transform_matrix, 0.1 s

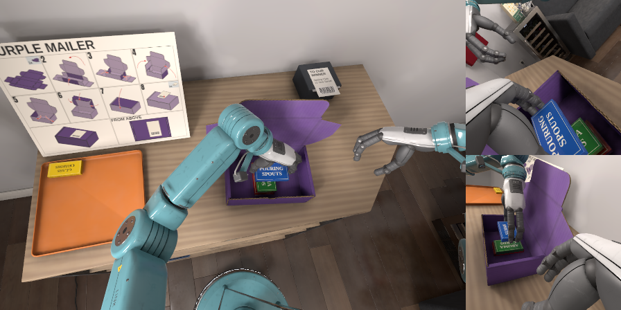R 461 -260 162, -29 31 -91, 72 69 0, 42, tips 16 18 124, 21 75 125, 4 75 125. L 480 -32 98, 0 0 -100, 2 100 0, 85, tips 15 2 125, 21 -97 125, 4 -98 125. Base. Camera 261 140 694, 40 -11 -91, -8 -99 8
right matrix: -0.627 0.722 -0.292 0.461 0.654 0.691 0.306 -0.260 0.423 0.000 -0.906 0.162; gripper: 0.042; thumb: 0.016 0.018 0.124; index: 0.021 0.075 0.125; middle: 0.004 0.075 0.125
left matrix: -1.000 0.024 0.001 0.480 0.024 1.000 0.003 -0.032 -0.001 0.003 -1.000 0.098; gripper: 0.085; thumb: 0.015 0.002 0.125; index: 0.021 -0.097 0.125; middle: 0.004 -0.098 0.125
base: 0.000 0.000 0.000

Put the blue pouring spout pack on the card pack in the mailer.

right matrix: -0.627 0.723 -0.292 0.461 0.654 0.691 0.306 -0.260 0.423 0.001 -0.906 0.162; thumb: 0.015 0.018 0.124; middle: 0.004 0.076 0.125
left matrix: -1.000 0.024 0.001 0.481 0.024 1.000 0.002 -0.032 -0.001 0.002 -1.000 0.093; gripper: 0.070; thumb: 0.015 -0.009 0.125; index: 0.021 -0.090 0.127; middle: 0.004 -0.094 0.125
